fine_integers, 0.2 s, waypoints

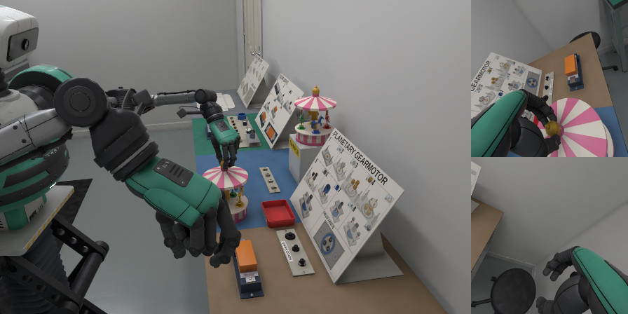R 498 -401 1209, -1 -1 -100, 98 -18 -1, 34, tips 15 22 124, 24 72 126, 6 71 125, -10 40 66, -21 39 60. L 494 284 995, 1 1 -100, -58 82 0, 18, tips 15 -31 124, 23 -64 125, 6 -63 125, -10 -41 58, -22 -41 53. Base. Camera 561 -768 1512, -3 90 -43, 100 1 -4
49787,-40118,120949,24105,20145,-126,3413,1500,2225,12412,2422,7163,12569,575,7113,12516,-996,4028,6589,-2098,3914,5984,49358,28421,99526,-9485,29783,41,1770,1531,-3083,12363,2345,-6438,12497,607,-6268,12457,-982,-4094,5781,-2159,-4084,5253,0,0,0

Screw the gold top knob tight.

49806,-40056,120996,24017,20280,-111,3418,1421,2207,12416,2419,7168,12567,573,7117,12513,-1008,4035,6549,-2061,3911,5985,49376,28317,99189,-1928,31285,70,346,1559,-3942,12147,2286,-5902,12371,609,-5715,12288,-985,-4149,5674,-2157,-4173,5081,-39,14,-1
